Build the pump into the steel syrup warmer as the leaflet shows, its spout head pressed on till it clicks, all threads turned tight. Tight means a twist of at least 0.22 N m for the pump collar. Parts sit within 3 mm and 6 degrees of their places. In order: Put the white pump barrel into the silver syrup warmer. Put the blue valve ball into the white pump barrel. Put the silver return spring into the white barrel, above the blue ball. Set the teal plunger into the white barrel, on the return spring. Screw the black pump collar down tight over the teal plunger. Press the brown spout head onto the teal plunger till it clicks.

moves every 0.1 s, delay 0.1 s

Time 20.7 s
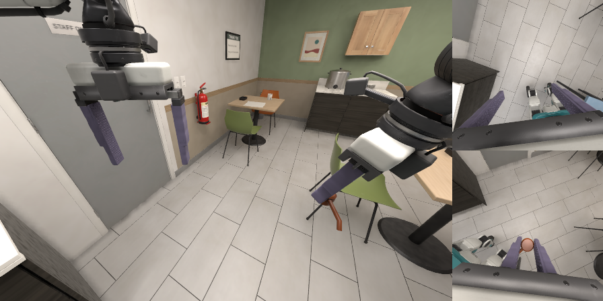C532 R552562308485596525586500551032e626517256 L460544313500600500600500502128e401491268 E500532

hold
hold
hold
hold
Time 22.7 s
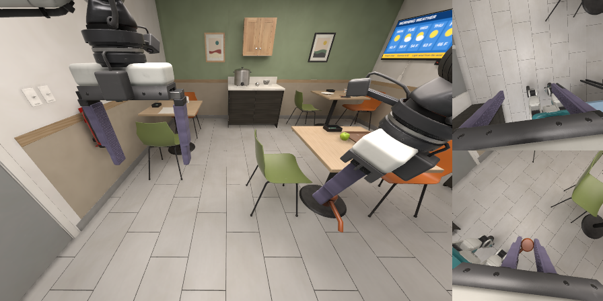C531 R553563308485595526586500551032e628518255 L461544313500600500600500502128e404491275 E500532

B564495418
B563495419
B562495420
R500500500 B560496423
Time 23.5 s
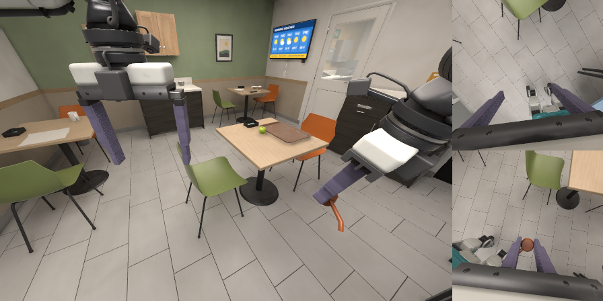C532 R552563308485595525586500551032e628518255 L461544313500600500600500502128e403491274 E500532

B542498446
B537498452
R500500500 B532499459
L499500499 B526499467
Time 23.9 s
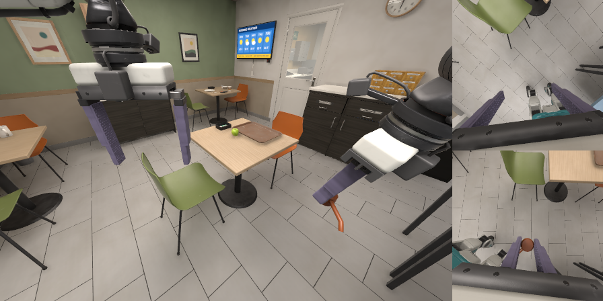C532 R552563308485595525586500551032e627518255 L461544313500600500600500502128e403491271 E500532

B520499475
R499499499 B514500482
B507500490
L499499499
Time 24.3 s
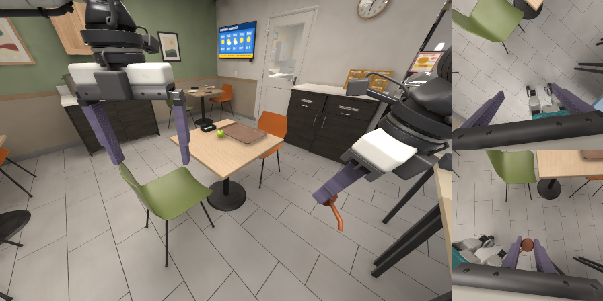C532 R552563308485596525586500551032e626518256 L461544313500600500600500502128e402491269 E500532

R499500499
hold
hold
hold
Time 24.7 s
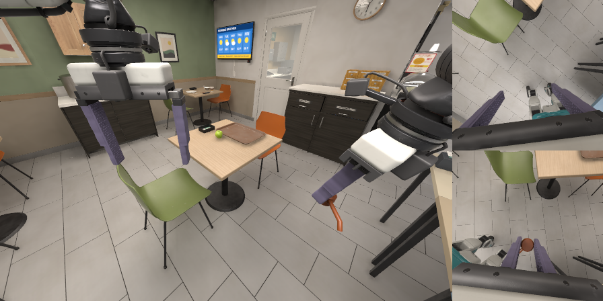C531 R552563308485595526586500551032e626518256 L461544313500600500600500502128e402491269 E500532

hold
hold
hold
B503500497
B508500493
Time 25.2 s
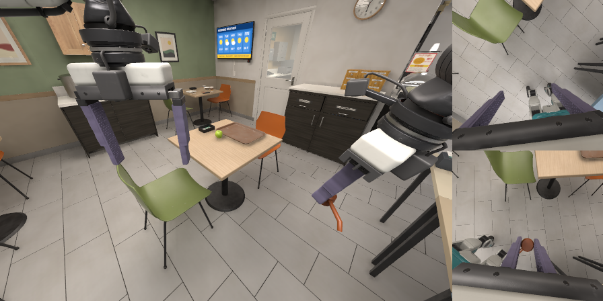C531 R552563308485595526586500551032e626518257 L461544313500600500600500502128e402491269 E500532

B513500489
B517500486
B521500483
B525499479
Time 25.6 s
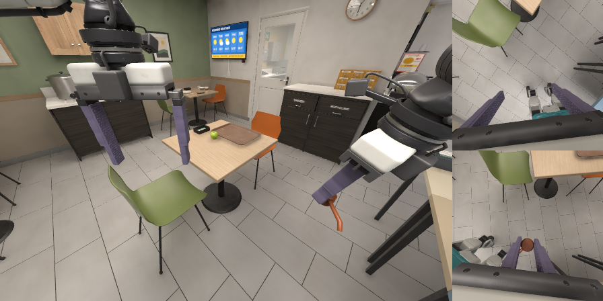C531 R552563308485595526586500551032e626518256 L461544313500600500600500502128e402491269 E500532

B529499475
B533499472
L501500501 B537499469
R500500500 B541499465
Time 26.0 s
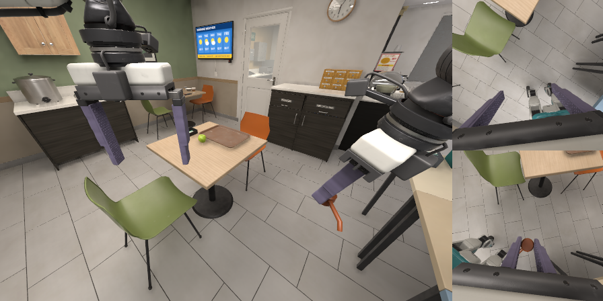C531 R552563308485595526586500551032e626518256 L461544313500600500600500502128e402491269 E500532

B545499462
B548498460
B551498457
R501500500 B554498454
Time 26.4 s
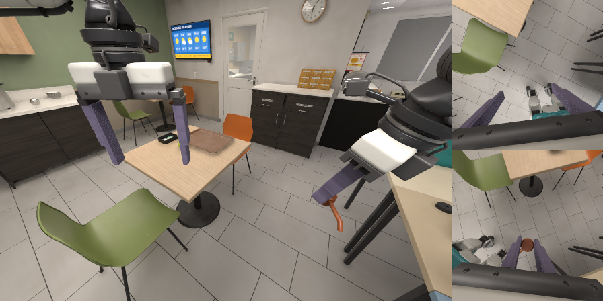C531 R552563308485595526586500551032e626518256 L461544313500600500600500502128e402491269 E500532

B557497451
B560497449
B563497447
B565497446
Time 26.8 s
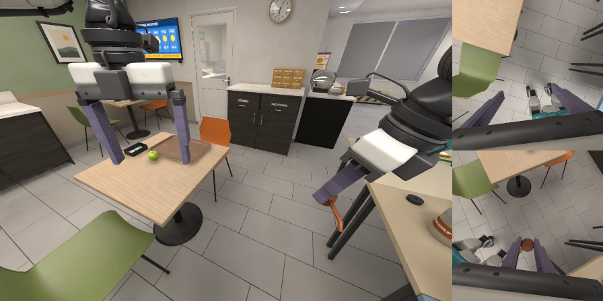C531 R552563308485595526586500551032e626518256 L461544313500600500600500502128e402491269 E500532

B567496444
B569496442
B570496440
B571496439
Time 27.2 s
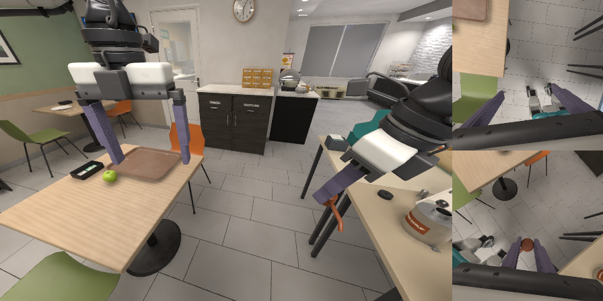C532 R552563308485595526586500551032e626518256 L461544313500600500600500502128e402491269 E500532

B572496438
L501500500 B574496438
B575496437
B575496437
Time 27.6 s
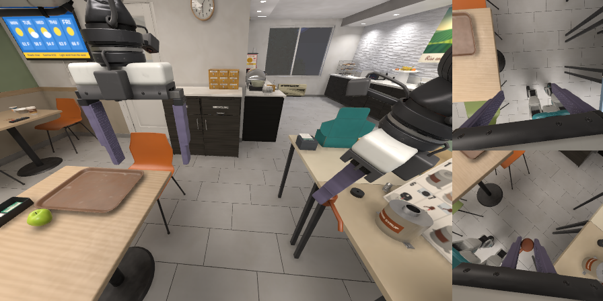C531 R552563308485595526586500551032e627518256 L461544313500600500600500502128e402491269 E500532

B574496437
B574496437
B574495437
B574495438
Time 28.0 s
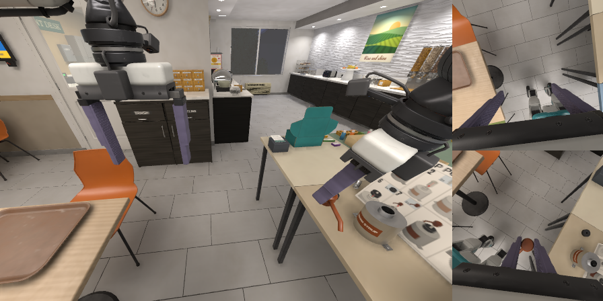C531 R552562308485595526586500551032e627518256 L461544313500600500600500502128e402491269 E500532

R501501500 B573496439
B571497440
B569496441
B568496442
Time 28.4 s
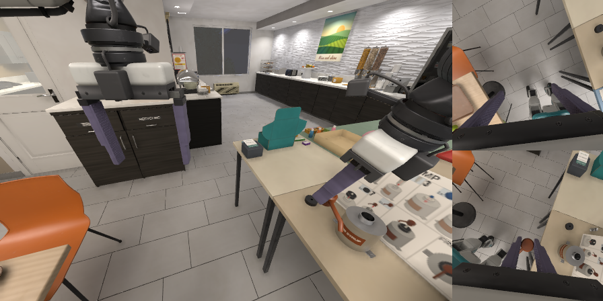C532 R552563308485596525586500551032e627518256 L461544313500600500600500502128e402491269 E500532

B567496443
B564497445
B562497448
B559498450
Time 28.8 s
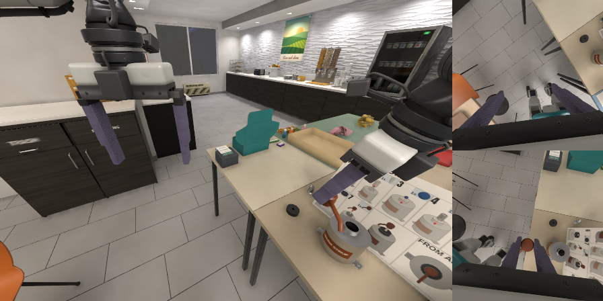C532 R552563308485595525586500551032e627518256 L461544313500600500600500502128e402491269 E500532

B556498452
B553498455
B551498458
B548498460
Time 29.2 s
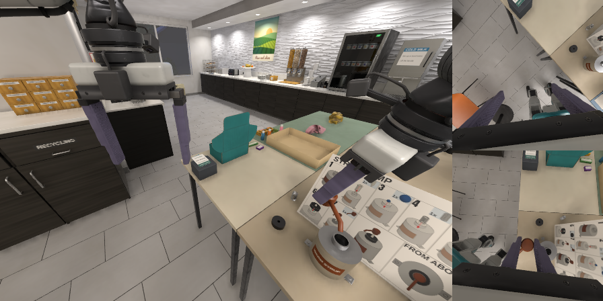C532 R552563308485595525586500551032e626518256 L461544313500600500600500502128e402491269 E500532

B544498463
B540499466
B536499469
L499500499 B532499472
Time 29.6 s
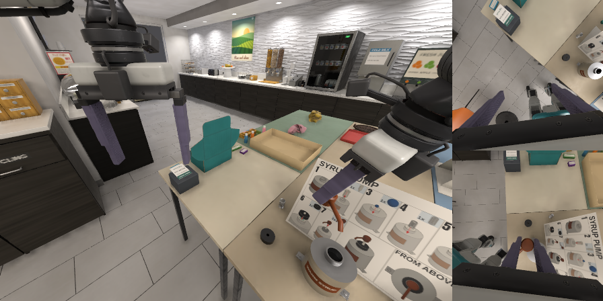C532 R552563308485596525586500551032e626518256 L461544313500600500600500502128e402491269 E500532

B528499476
B524500480
R499499500 B520500483
B516500487
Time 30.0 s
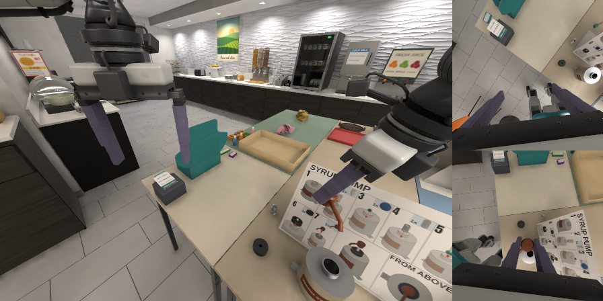C532 R552563308485596525586500551032e626518256 L461544313500600500600500502128e402491268 E500532

B511500491
B507500494
hold
hold
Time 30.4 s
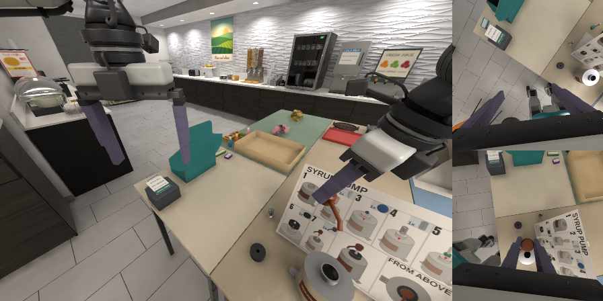C532 R552563308485596525586500551032e626518256 L461544313500600500600500502128e402491269 E500532

hold
B500500498
B501500493
B501500487
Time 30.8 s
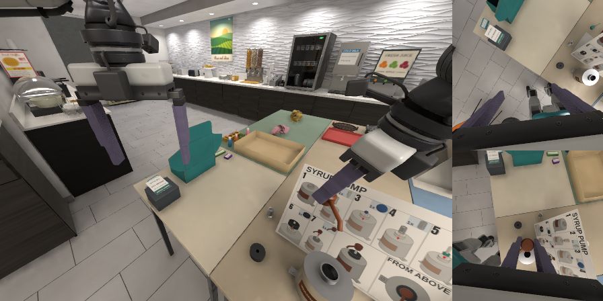C531 R552563308485596525586500551032e626518256 L461544313500600500600500502128e402491269 E500532

B501500480
B500500473
L501500500 B500500466
R501500499 B500500459
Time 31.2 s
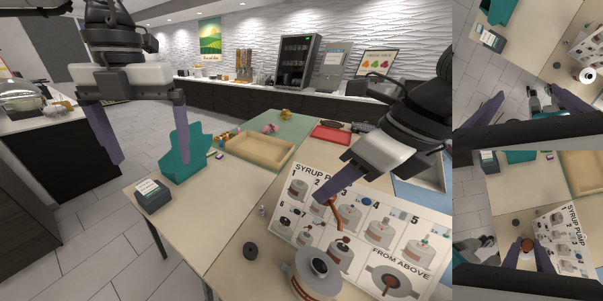C531 R552563308485595525586500551032e626518256 L461544313500600500600500502128e402491269 E500532

B501500453
B501500448
B501500443
B501500438
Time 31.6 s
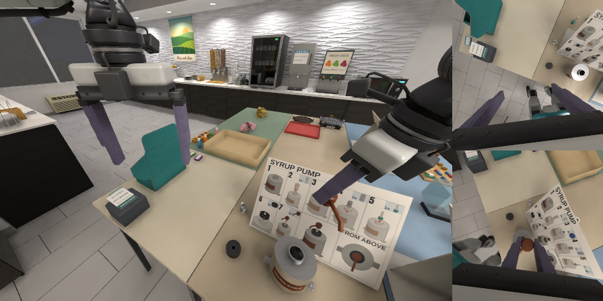C532 R552563308485595525586500551032e627518256 L461544313500600500600500502128e402491269 E500532

R501500500 L501500500 B501500433
B501500429
B501500426
B501500423
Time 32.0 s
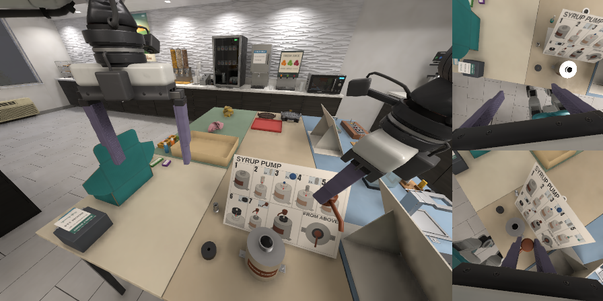C532 R553563308485595526586500551032e627518256 L461544313500600500600500502128e402491269 E500532

B501500420
B501500418
B501500417
B501500417
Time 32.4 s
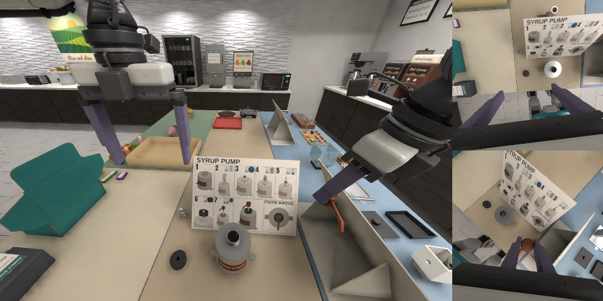C532 R552563308485595526586500551032e627518256 L461544313500600500600500502128e402491269 E500532

B501500417
B501500417
B501500418
B502500420
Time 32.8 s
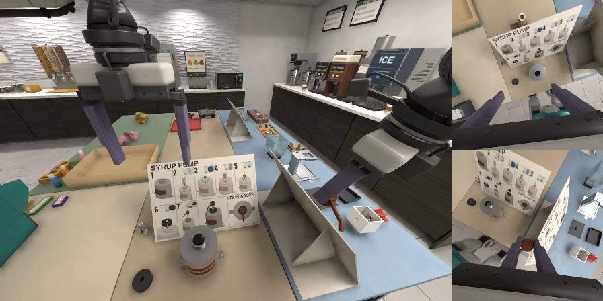C532 R552563308485595526586500551032e627518256 L461544313500600500600500502128e402491269 E500532

B502500423
B501500426
B501499429
B501499432
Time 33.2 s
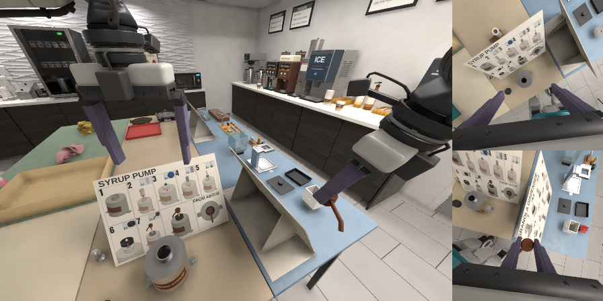C532 R552563308485595526586500551032e627518256 L461544313500600500600500502128e402491269 E500532

B501500437
B500500442
B500500448
B501500453
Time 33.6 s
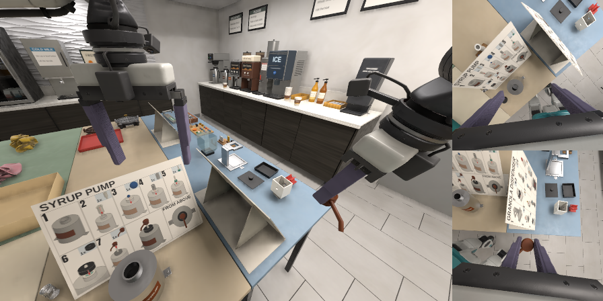C531 R552563308485595526586500551032e627518256 L461544313500600500600500502128e402491269 E500532

B501500459
R499500501 L499500500 B501500466
B500500473
B500500479
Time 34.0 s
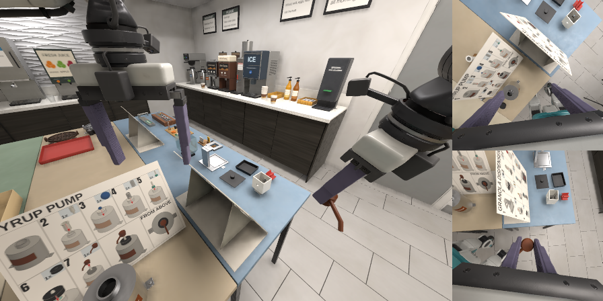C532 R552563308485595525586500551032e626518256 L461544313500600500600500502128e402491269 E500532

L499500500 B500500486
R499500500 B500500493
hold
hold
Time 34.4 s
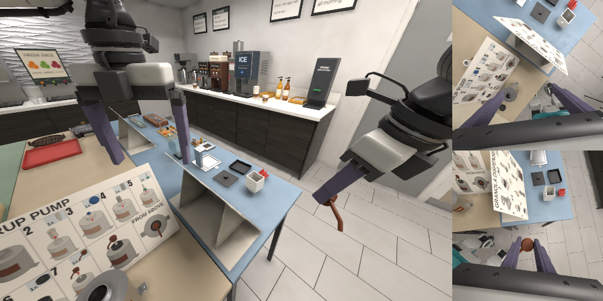C532 R552563308485595525586500551032e626518256 L461544313500600500600500502128e402491269 E500532

hold
L500500500
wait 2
E503501
E522506
E552514
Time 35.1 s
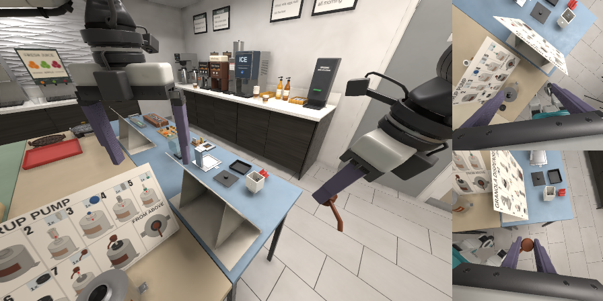C532 R553562307485596526586500550032e627518255 L461544313500600500600500501128e402491269 E500532

E582522
E598527
E594526
E568519
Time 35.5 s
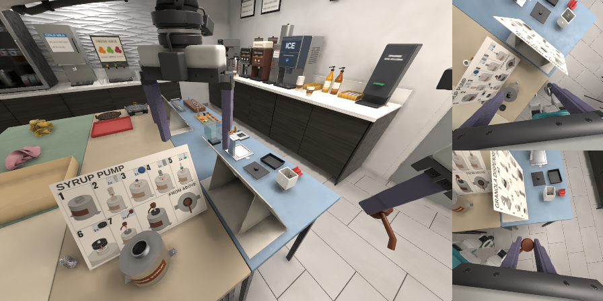C537 R576560286494596529598500519032e629516212 L492542322500600500595500468128e421489300 E520537

hold
hold
hold
hold
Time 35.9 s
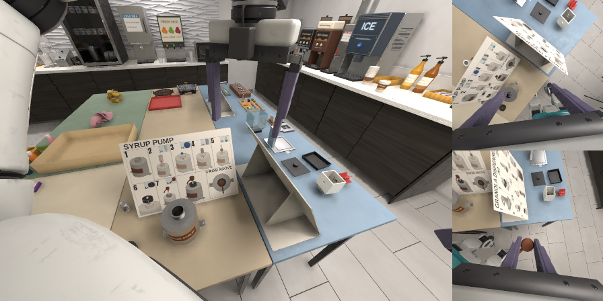C540 R585559272500596530600500501032e624514190 L509541322500600500587500451128e435488313 E530540

hold
hold
L499501501500499500460
L496504505500494500460
L491509510500488499460
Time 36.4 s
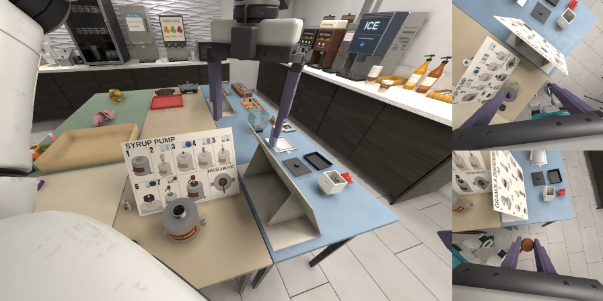C540 R585559272500595530600500501032e624514190 L508541323500600500589500455120e435488314 E530540

L485515517501481499460
L480519522501474499468
L477522526501469499500e477508501
L475524528501467498500e476509500
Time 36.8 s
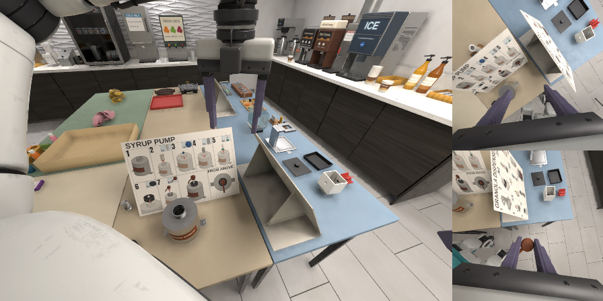C540 R585559272500595530600500501032e624515190 L500550332502600501600499490068e426492315 E530540

L474524529501466498500e477510499
L474522529500465498500
L475518529500465499500
L475514529501466499500
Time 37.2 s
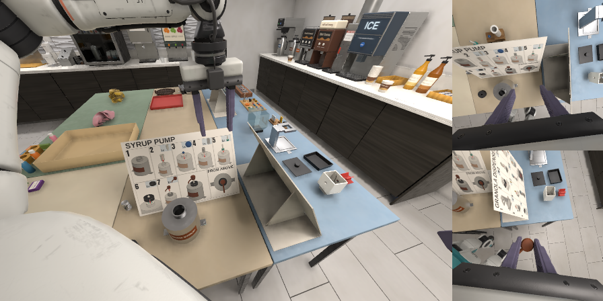C540 R585559272500595530600500501032e624514190 L489559345503600503591496542067e417497315 E530540

L475509529501466499500e486513502
L474505529500466499500
L474502528500466499500
L475498528500465499500
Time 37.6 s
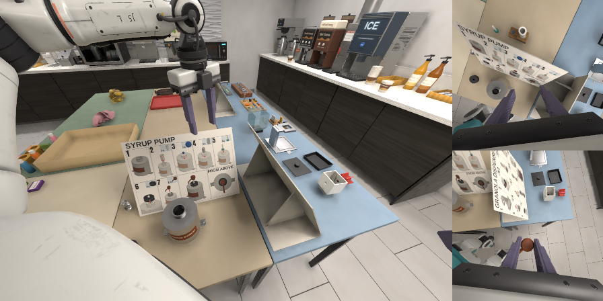C540 R585559272500595530600500501032e624514190 L477562357503600504558495581067e412501315 E530540

L476493527500465499500e496507502
L476490527500466499500
L476493527500466499500
L477497526500466499500
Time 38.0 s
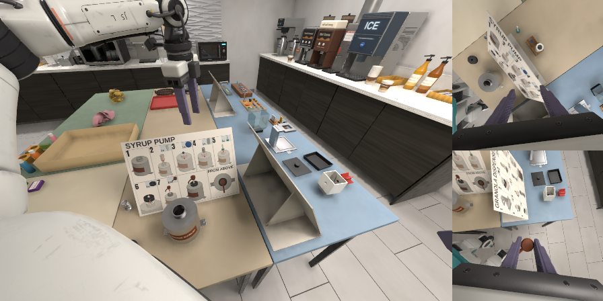C540 R585559272500595530600500501032e624515190 L467559369503600505508495600067e411503315 E530540

L478504525500466499500
L479510524501466498500
L480518523502466498500e494513503
L481524521502466497500e493519506
